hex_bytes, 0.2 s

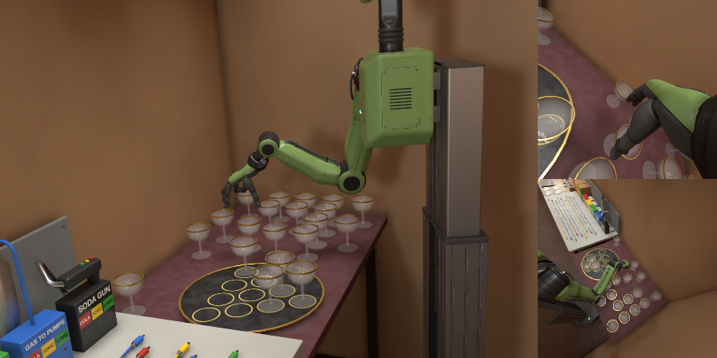R -132 581 1767, 2 100 6, -96 0 27, 93, tips 15 -7 124, 24 101 126, 6 101 125, -10 40 66. Base. Camera 774, -2 28 96, 100 8 0

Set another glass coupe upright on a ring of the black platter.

5C78C187C82579A9C107D800800800800800800800800800800800800800800800
